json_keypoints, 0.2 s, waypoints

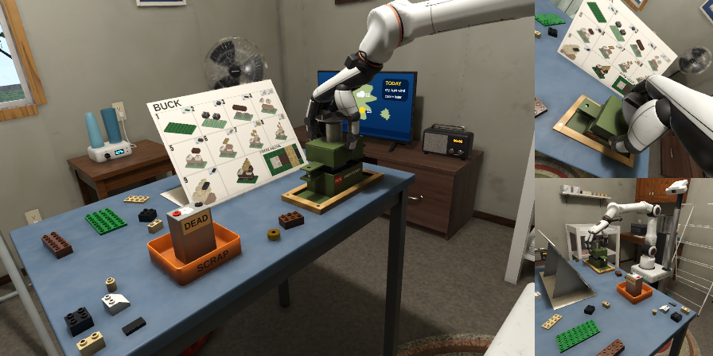R 612 8 136, 1 0 -100, 100 0 1, 84, tips 21 15 177, 30 120 178, 6 121 178, -17 121 173, -39 118 155. Base. Camera 70 690 398, 71 -60 -37, -67 -74 -9
{"arm": {"points": [610.4, 8.3, 256.3, 559.5, 8.1, 135.7, 663.7, 7.8, 136.8], "thumb": [21.4, 15.2, 176.6], "index": [30.1, 120.5, 178.0], "middle": [5.7, 121.0, 177.6], "ring": [-17.3, 121.1, 173.0], "little": [-38.9, 117.8, 154.8]}, "base": [0.0, 0.0, 0.000]}

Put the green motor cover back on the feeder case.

{"arm": {"points": [611.6, 9.0, 251.4, 567.5, 8.9, 131.2, 657.1, 8.4, 131.7], "thumb": [22.4, 40.2, 173.6], "index": [29.8, 104.9, 177.1], "middle": [6.7, 113.0, 176.6], "ring": [-17.9, 117.6, 172.7]}, "base": [0.2, 0.1, 0.000]}
